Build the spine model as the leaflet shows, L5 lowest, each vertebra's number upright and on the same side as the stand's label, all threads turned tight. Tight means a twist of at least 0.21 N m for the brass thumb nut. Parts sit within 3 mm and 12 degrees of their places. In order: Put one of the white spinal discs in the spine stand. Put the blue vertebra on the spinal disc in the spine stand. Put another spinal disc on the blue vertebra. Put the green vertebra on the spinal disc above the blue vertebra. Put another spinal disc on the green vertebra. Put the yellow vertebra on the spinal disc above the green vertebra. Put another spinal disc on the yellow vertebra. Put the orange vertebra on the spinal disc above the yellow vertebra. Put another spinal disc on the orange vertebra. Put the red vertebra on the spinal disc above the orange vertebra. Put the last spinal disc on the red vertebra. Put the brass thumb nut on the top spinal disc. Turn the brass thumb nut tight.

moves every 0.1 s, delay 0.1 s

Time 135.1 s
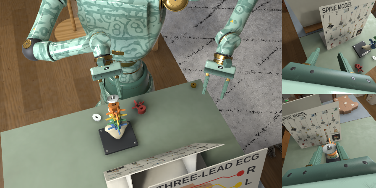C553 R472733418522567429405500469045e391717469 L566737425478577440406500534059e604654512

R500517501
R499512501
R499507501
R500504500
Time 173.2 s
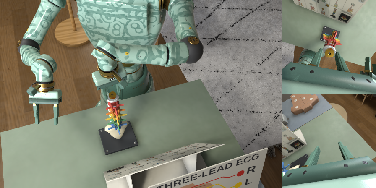C553 R407752404497577436400500505061e374739495 L470729421501600500420500441041e540684437

L500499500499442501500
L501500500499441501500
L501499500499441501500
L501499500499442501500
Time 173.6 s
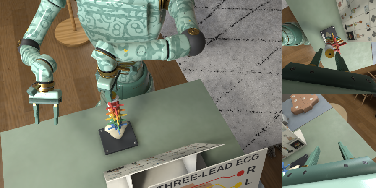C553 R407752404497577436400500505061e374739495 L470729421500600500481500402041e540678438

L501499501499442501500
L500499501499442501500
L500499501499442501500
L500499500499442501500
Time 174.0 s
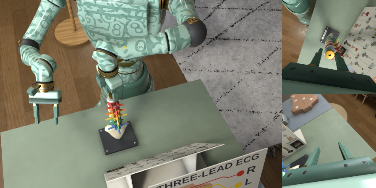C553 R407752404497577436400500505061e374739495 L470729421500600500561500421041e540669439

L500499500499442501500
L501499500499442501500
L501499501499442501500
L500499501499442501500
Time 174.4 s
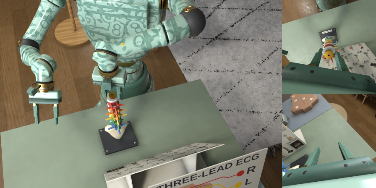C553 R407752404497577436400500505061e374739495 L470729421500600500600500505041e537658443

L500499500499446501460
L500499500500465501500
hold
L501499501500498500500
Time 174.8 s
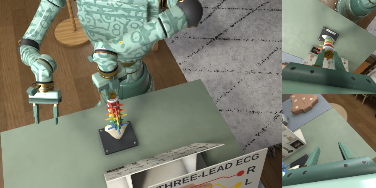C553 R407752404497577436400501505061e374739495 L470729421500600500584500554027e535653445

L501499501500504500500
L501499501500523499500
L501500501501544499500
L501500501501555499500
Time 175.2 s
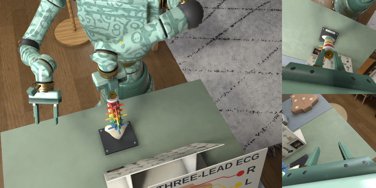C553 R407752404497577436400501505061e374739495 L470729421500600499594500535027e536655445

L500500501501557499500
L500500501501557499500
L500500501502558499500
L499500501502557499500
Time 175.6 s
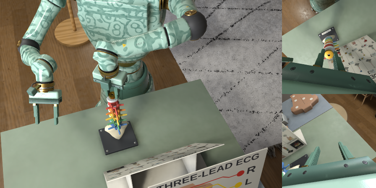C553 R407752404497577436400500505061e374739495 L471729421500600499589500454027e539663441

L499500502501557499500
L498500502501557499500
L498500502501557499500
L498500502501557500500
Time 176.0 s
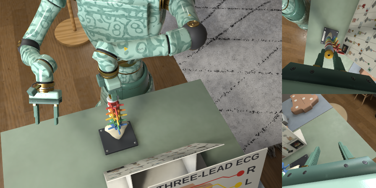C553 R408752403497577436400500505061e374739495 L471729420501600500526500404027e540672439

L497500503501558500500
L497500503501558500500
L497500504502557500500
L498501504502557499500
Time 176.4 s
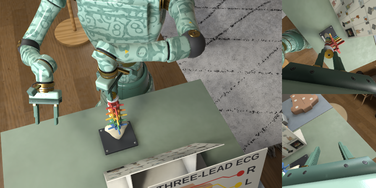C553 R407752403497577436400500505061e374739495 L471729420500600499438500422027e540682437

L498500504502557499500e496524499
L498500504502558499500
L498500504502557500500
L498500504502557500500
